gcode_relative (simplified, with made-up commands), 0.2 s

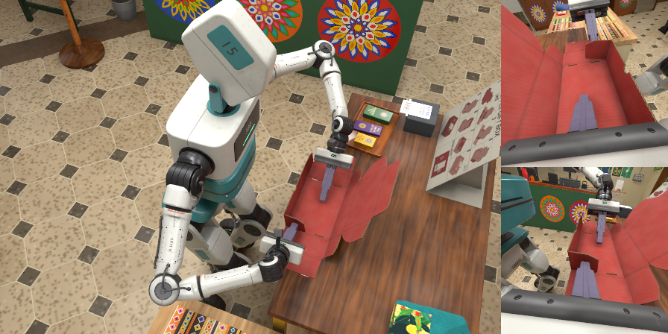R 352 -123 886, 0 88 -48, 100 0 0, 0. L 405 49 860, 2 -73 -69, -100 -1 -1, 0. Base. Camera 544 -918 2233, -25 57 -78, 93 37 -2

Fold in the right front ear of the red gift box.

T1 G91 G1 X-0.7 Y27.8 Z-1.1
